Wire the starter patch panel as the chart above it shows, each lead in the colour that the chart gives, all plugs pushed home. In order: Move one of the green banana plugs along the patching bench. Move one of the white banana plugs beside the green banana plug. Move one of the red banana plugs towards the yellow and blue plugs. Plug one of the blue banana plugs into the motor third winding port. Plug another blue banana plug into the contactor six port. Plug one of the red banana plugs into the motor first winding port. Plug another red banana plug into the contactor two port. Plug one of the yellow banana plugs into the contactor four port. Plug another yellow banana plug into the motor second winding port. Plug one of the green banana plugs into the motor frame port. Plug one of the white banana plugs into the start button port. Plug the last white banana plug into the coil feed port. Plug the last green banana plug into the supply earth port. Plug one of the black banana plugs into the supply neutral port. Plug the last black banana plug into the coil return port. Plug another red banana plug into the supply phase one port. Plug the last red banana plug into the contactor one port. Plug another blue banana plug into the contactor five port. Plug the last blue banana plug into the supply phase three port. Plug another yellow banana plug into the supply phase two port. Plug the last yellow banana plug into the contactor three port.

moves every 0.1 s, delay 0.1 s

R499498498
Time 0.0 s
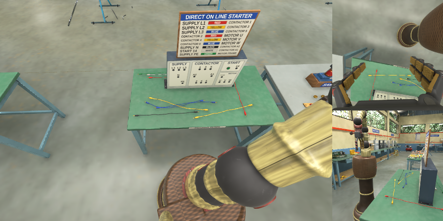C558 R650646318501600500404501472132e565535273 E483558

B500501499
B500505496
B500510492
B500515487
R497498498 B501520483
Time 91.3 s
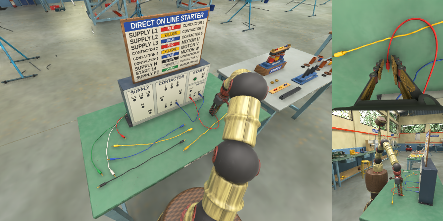C546 R588697431493599513410500456021e562572337 E475546

R500500499
R500500499500500500486
hold
hold
hold
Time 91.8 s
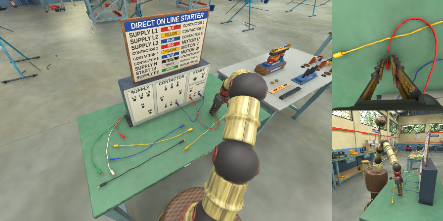C546 R588697431493599513410499456016e562573338 E475546

hold
hold
hold
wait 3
R500487498
R500473497
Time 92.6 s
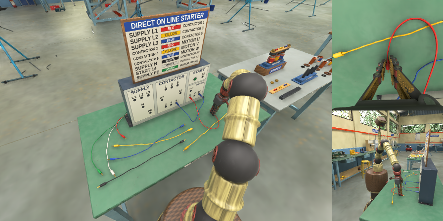C546 R588697431493599513410499456012e562572337 E475546

R501454495501500500500
R498446492
R484446488
R467454485500499500500
R451471482
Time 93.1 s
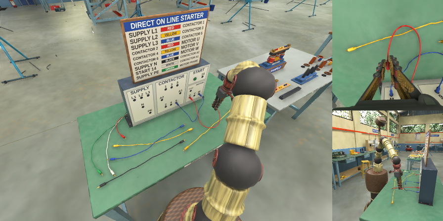C546 R584675428493599514410500456012e555559326 E475546

R442485480500499500500
R438495479500499501500
R438495480501499501500
R439496479501499502500
R438495479501498501500
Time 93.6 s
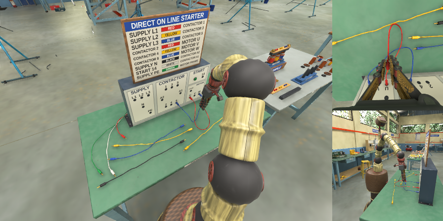C546 R555669419493598516411501455012e542550315 E475546

R438496479
R438497481501499501500
R438502486
R439509492500499502500
R446520504500499501500
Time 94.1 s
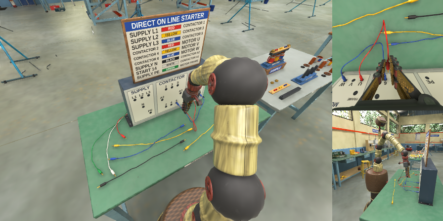C546 R524669411492598518412502453012e531547310 E475546

R456527516
R469526521
R479518520
R488508515
R493502510
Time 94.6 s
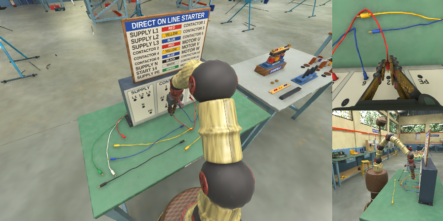C546 R506681418492598517412501452012e525554320 E475546

R495499507
R497499504
hold
R500498501
hold
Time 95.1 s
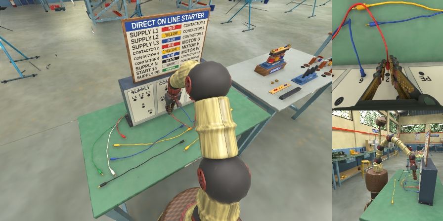C546 R504681421491598518412501452012e524555322 E475546

hold
hold
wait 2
R501499498
hold
hold
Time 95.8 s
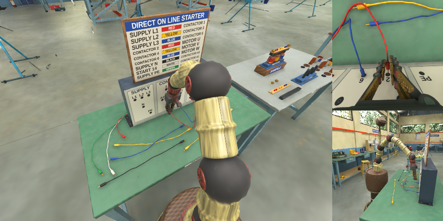C546 R504682421491598518412501452012e524555322 E475546

hold
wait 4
R500498500
R500498502
R500498504
R499498504
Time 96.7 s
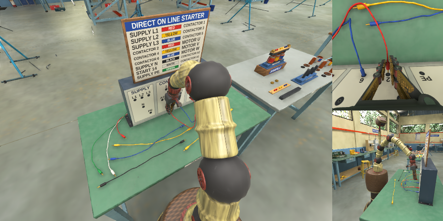C546 R504681422491598518412501452012e524555323 E475546

R498498504
R497498504
R497498504
R497498504
R498497505
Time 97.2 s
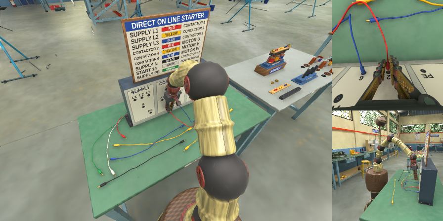C546 R503681425491598517412501452012e523557325 E475546

R498496506
R498496507
R497496507
R497495507
R497495508
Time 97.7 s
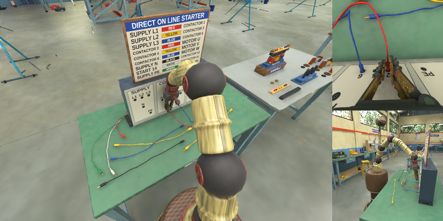C546 R502681427492598516412500452012e523558327 E475546

R496495509502500501500
R496495509
R500498499500500500500
hold
hold
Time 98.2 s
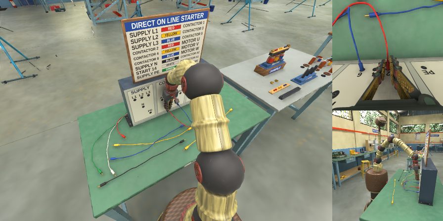C546 R501681428492599515412500452012e522559328 E475546

hold
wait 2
R500499499501500500515
R500499499501500500509
hold
hold
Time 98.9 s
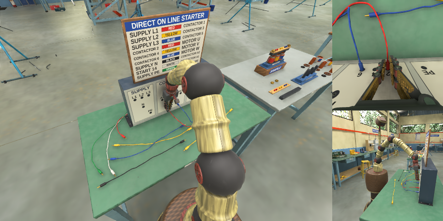C546 R501681428492598516412501452012e522558327 E475546

hold
hold
hold
hold
hold
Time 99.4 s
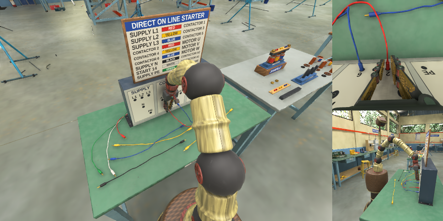C546 R501681427492598516412501452021e522558327 E475546

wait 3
R504488493
R507479486500498500521
R511475477500490500500
R513481469499482500500
R514490464499473500500
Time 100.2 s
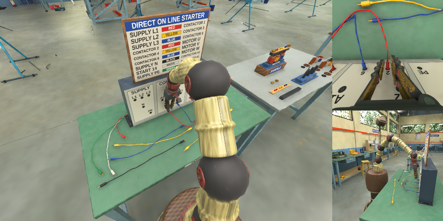C546 R504675421491598515417501444021e526552319 E475546

R515497462499466500500
R515501460499462500500
R515501460499461500500
R516500460499461500500
R516501459499461500500
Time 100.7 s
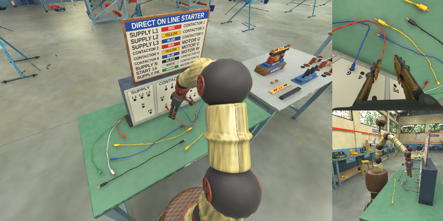C546 R512674402484599507464501407042e530547309 E475546

R516501460499461500500
R515501459499461499500
R516500459500461499500
R516501458500461500500
R518506454500464500500
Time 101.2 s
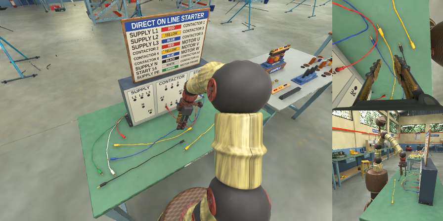C546 R520675382484599496531501405042e533544299 E475546

R520512452499468499500
R518516457499478499500
R513515467499488499500
R509512477
R506507486500499500500
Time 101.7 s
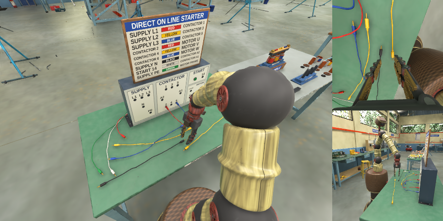C546 R528682363488599490566500425042e534542292 E475546

R503504491500500500500
R502502494
hold
hold
hold
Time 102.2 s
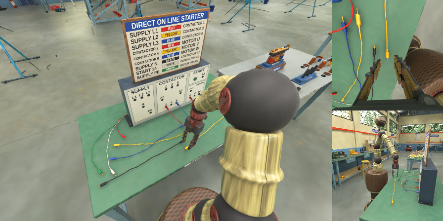C546 R529684359488599490566500425042e535542291 E475546

R504509503500501500479
R508520507
R509527507500501500500
R507524506
R504519501
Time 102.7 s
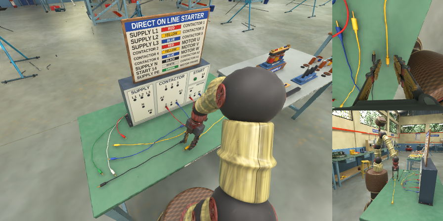C546 R532694362488599489565499424035e536546300 E475546

R501513499
R500507498
hold
R500501499500501500486
hold
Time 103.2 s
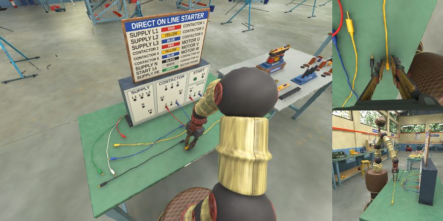C546 R532697363489599490565500424021e536548303 E475546

hold
hold
hold
hold
hold
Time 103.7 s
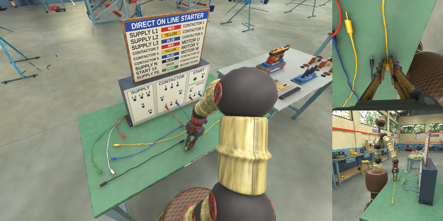C546 R532697362489599489564499423012e536548303 E475546

hold
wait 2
R499487500
R499473502501503500500
R496463511500514500500
R493464521500526501500
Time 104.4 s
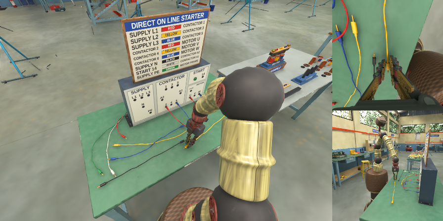C546 R532689364488599491558500419012e536545297 E475546

R491471531499535501500
R490479536500538501500
R490485536500540501500
R490485536500540501500
R490484535501540501500
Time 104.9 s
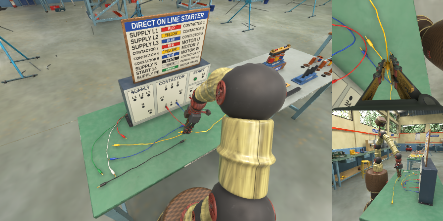C546 R527678381483599500496499400012e535544299 E475546

R490483535501540500500
R490484535501540500500
R490484536501540501500
R490487538501540501500
R489491540502539500500
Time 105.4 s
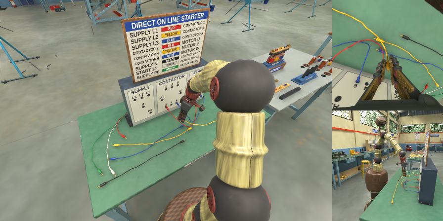C546 R522671400487598512433500426012e533545304 E475546

R488506546502531500500
R487521549501520500500
R489527543500510500500
R490522534
R493512521
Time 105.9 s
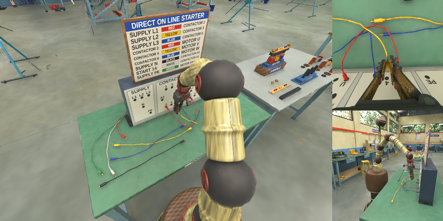C546 R516680422492598515413500452012e529555321 E475546

R494504512
R496499507
R497499504
R498499502
R499499500501500500500
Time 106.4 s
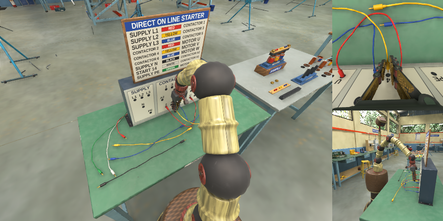C546 R514681427491598516413501451012e528557326 E475546

hold
hold
hold
hold
R499498500
R498497502
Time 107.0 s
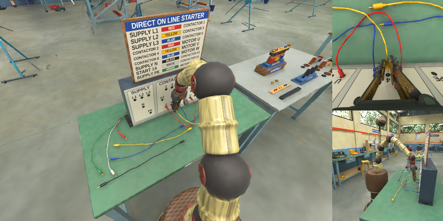C546 R514682427491598517413501451012e528557326 E475546

R498497504
R497498504
R497499504
R497498504
R497497504
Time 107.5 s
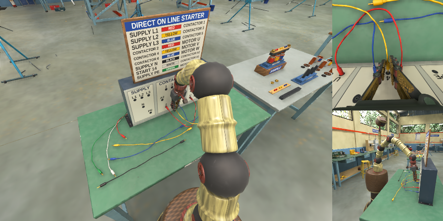C546 R513681429492598517413501451012e528558327 E475546

R497497503
R497497504
R496497505
R496497506
R496497506
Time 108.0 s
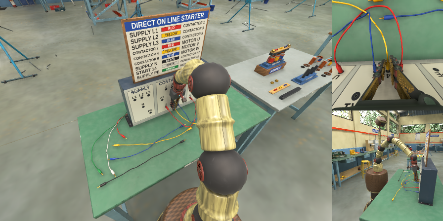C546 R512681432492598516413501451012e527560329 E475546

R496496506
R495496507
R495496509
R495496508
R500498499501500500500
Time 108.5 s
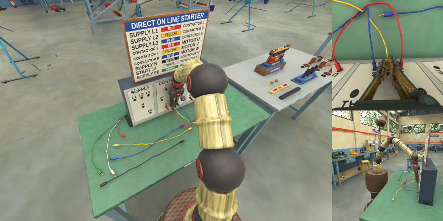C546 R511681434492599515413501451012e526561332 E475546

R500497498502500501500
hold
hold
hold
hold
R500496499501500500514
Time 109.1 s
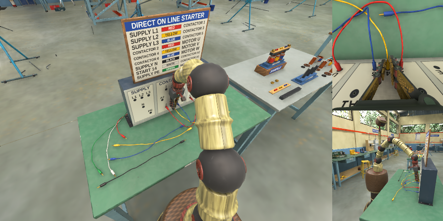C546 R511681433492598516413501451012e527560330 E475546

R500496499501500500509
hold
hold
hold
hold
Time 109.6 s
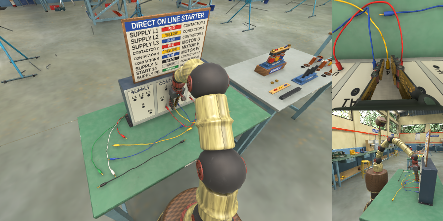C546 R511680433492598517413501451021e527560329 E475546

hold
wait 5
R504489493
R509479487500502500500
R520472484500506500500
R532474484500511500500
